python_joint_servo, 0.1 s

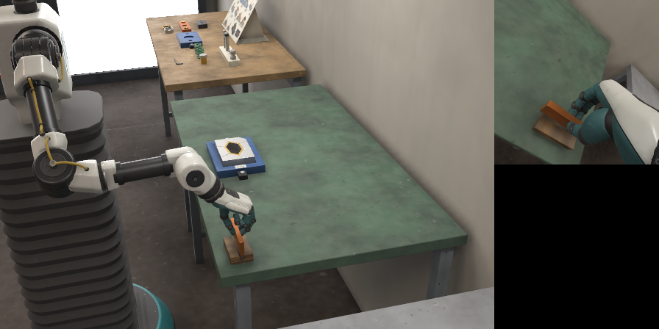R joints -1 53 93 52 -54 2, 449 -506 75, 0 0 -100, 100 2 0, 6, tips 15 36 124, 23 57 125, 6 57 126, -10 40 60, -21 40 55. Torso joints 440. Base. Camera 211 -1680 918, 20 86 -48, 97 -24 -3
arm.servo_j([-0.010, 0.925, 1.627, 0.899, -0.949, 0.030])
arm.gripper.move(0.006)
arm.move_thumb(0.015, 0.036, 0.124)
arm.move_index(0.023, 0.057, 0.125)
arm.move_middle(0.006, 0.057, 0.126)
arm.move_ring(-0.010, 0.040, 0.060)
arm.move_little(-0.021, 0.040, 0.055)
torso.move(0.440)
base.move(0.000, 0.000, 0.000)

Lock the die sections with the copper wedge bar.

arm.servo_j([-0.006, 0.956, 1.684, 0.931, -0.985, 0.034])
arm.gripper.move(0.000)
arm.move_thumb(0.017, 0.054, 0.117)
arm.move_index(0.022, 0.048, 0.121)
arm.move_middle(0.006, 0.046, 0.121)
arm.move_ring(-0.010, 0.040, 0.058)
arm.move_little(-0.021, 0.040, 0.053)
